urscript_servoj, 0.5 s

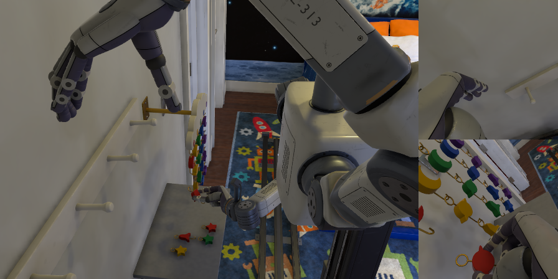R joints -20 19 -42 116 108 97 5, 355 -250 254, 94 -25 -22, -29 -94 -19, 18, tips 15 23 124, 15 65 126, 7 45 63, -10 42 56, -22 42 51. L joints 0 136 43 73 125 -96 15, 414 368 921, 0 0 -100, -100 0 0, 96, tips 15 12 123, 21 -106 124, 4 -106 125, -13 -107 122, -28 -104 102. Torso joints 941. Base. Camera 310 763 1120, 1 -85 -53, -100 -1 0
servoj([-0.3449, 0.3391, -0.7261, 2.0237, 1.8782, 1.6977, 0.0865]) # right
rq_move(208) # right
set_thumb([0.015, 0.023, 0.124]) # right
set_index([0.015, 0.065, 0.126]) # right
set_middle([0.007, 0.045, 0.063]) # right
set_ring([-0.010, 0.042, 0.056]) # right
set_little([-0.022, 0.042, 0.051]) # right
servoj([-0.0082, 2.3744, 0.7452, 1.2718, 2.1782, -1.6687, 0.2678]) # left
rq_move(0) # left
set_thumb([0.015, 0.012, 0.123]) # left
set_index([0.021, -0.106, 0.124]) # left
set_middle([0.004, -0.106, 0.125]) # left
set_ring([-0.013, -0.107, 0.122]) # left
set_little([-0.028, -0.104, 0.102]) # left
set_torso([0.941])
set_base([0.000, 0.000, 0.0000])

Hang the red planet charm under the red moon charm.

servoj([-0.4932, 0.3761, -0.7286, 2.1270, 1.6159, 1.6863, 0.2535]) # right
rq_move(249) # right
set_thumb([0.016, 0.035, 0.122]) # right
set_index([0.017, 0.054, 0.123]) # right
set_ring([-0.011, 0.042, 0.057]) # right
servoj([-0.0104, 2.3753, 0.7451, 1.2699, 2.1779, -1.6676, 0.2667]) # left
set_base([0.000, 0.000, 0.0002])
